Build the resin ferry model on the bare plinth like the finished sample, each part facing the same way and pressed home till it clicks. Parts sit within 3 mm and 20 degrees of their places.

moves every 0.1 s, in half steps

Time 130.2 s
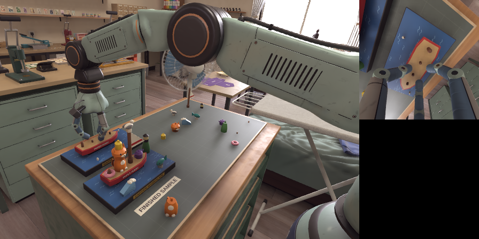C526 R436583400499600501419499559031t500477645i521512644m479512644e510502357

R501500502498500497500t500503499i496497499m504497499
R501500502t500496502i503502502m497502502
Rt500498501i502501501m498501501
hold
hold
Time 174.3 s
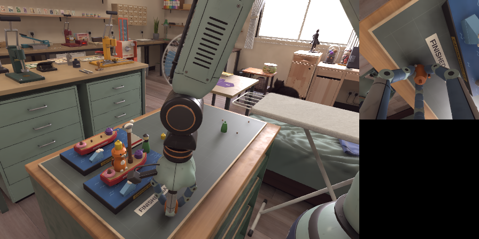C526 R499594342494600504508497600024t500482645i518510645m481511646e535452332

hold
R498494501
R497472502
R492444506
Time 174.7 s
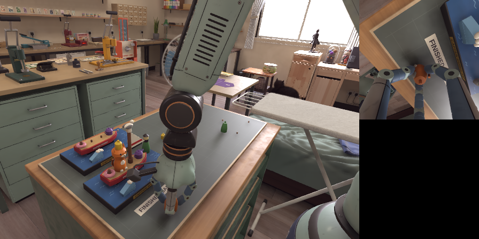C526 R499592343494600504508497600025t500481645i518510645m481511646e537450331

R483416515500494500500
R472400523500488500500
R459398532500482500500t500521489i473486483m529484481
R450404540500478497500t500524487i470485480m532482478
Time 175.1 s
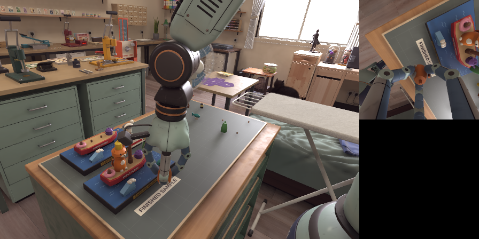C526 R493571347493600503500496600025t500482645i518510645m481511646e550442328

R441410548500474497500t500526484i467483476m534480474
R433416554500470497500
R426430562500466497500
R420444567500464500500
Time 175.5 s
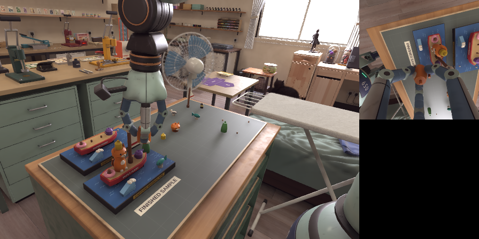C526 R480553359495600503477496597024t500482645i518510645m481511646e549443330

R412460570500460500500
R412476573502458499500
R409494575502458499500
R407512576500458500500
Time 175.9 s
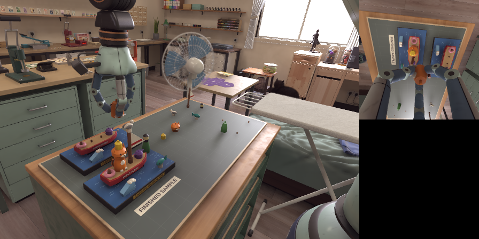C526 R461547374496600501449497586024t500482645i518510645m481511646e536453339

R411534571500460500500
R419554565501464502500
R430574557501468502500
R440586547501474502500
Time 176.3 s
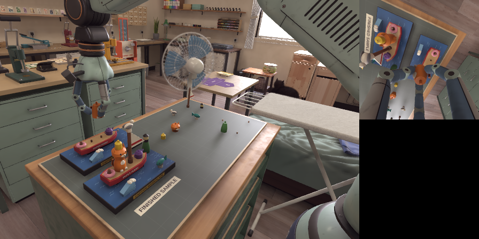C526 R443557388496600500427498568024t500482645i518510645m481511646e520474349

R455588533501480502500
R468580524501488502500
R479564515501494502500
R487550510t500523487i469485479m532481476
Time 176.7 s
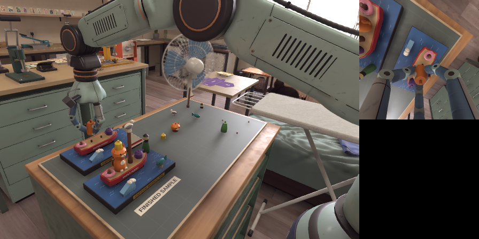C526 R436574394497600499420498560024t500482645i518510645m481511646e512493354

R495526504t500520489i472487482m529483480
Rt500517492i475489486m526485484
R500500500
hold
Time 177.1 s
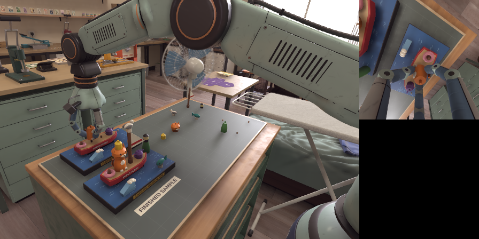C526 R435578394496600500420497560025t500482646i518511645m481511646e511495355

hold
R497502500501500502500
R496504501
R496506501503500500500
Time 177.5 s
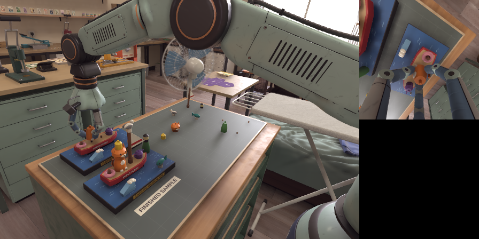C526 R434578394495600500420496560025t500481646i518511645m481511646e511495355

R494506502503500500500
R496508501
R499510498
R500508500
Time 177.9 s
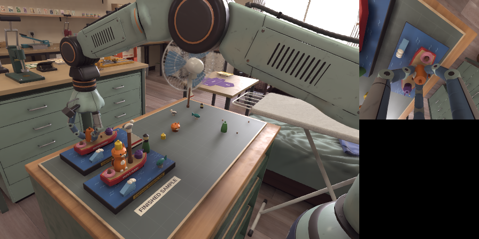C526 R434580395495600501420495560025t500481646i518511645m481511646e511496354

R500508500
R500510500
R500512500t500520490i474489485m528485482
R500510500t500518491i475490486m527486483
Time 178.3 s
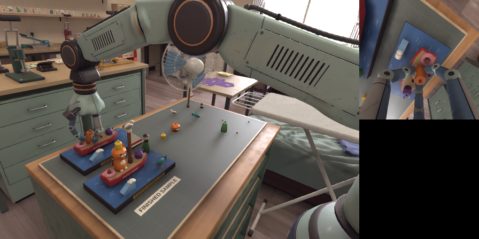C526 R434582395495600502420495560025t500482646i518511645m481511646e511497354

R500510500t500519490i474489485m528485482
R500514500t500522488i471487482m531483479
R500518500t500524486i468485478m534482475
R500522500500500500500t500525485i467484477m535481473
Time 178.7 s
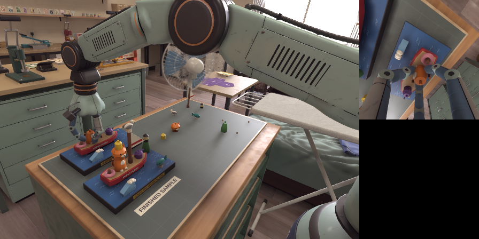C526 R434582395495600502420495560024t500482645i518511645m481511646e511497355

R500524500
R500528500t500525485i468481477m534480476
R497502502500500500500
R498502501499500498500
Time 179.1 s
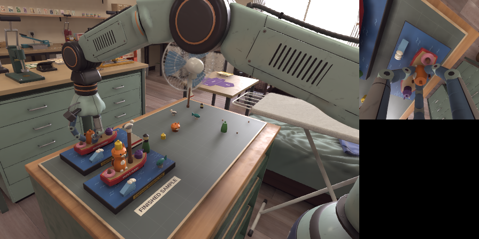C526 R434582395494600502420494560024t500483645i518510645m481511646e511497354

hold
hold
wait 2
R500500500
R500498500
